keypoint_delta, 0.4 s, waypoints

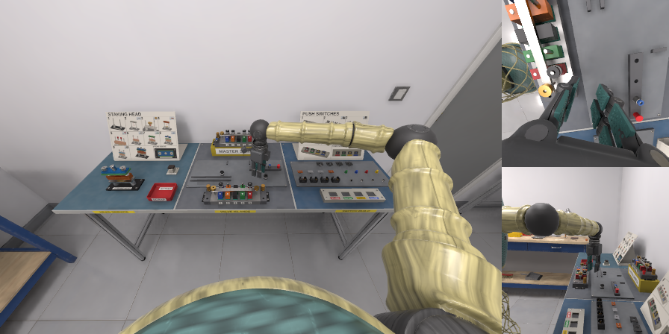R 38 577 609, 0 100 0, 44 0 90, 33. Head -10 42. Camera 684, 0 67 74, 100 0 0

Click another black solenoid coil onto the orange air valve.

R544548554502501502500500503
